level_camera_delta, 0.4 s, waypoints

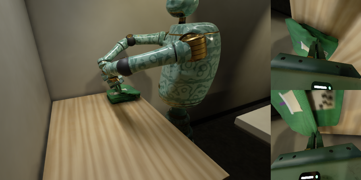R -192 445 1155, 24 91 34, -85 37 -38, 5. L -118 447 1009, 25 90 35, -85 38 -38, 6. Base. Camera 560, 0 40 92, 100 0 0

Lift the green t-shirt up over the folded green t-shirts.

R480518493503500495495 L480517493502500495499 B500500500
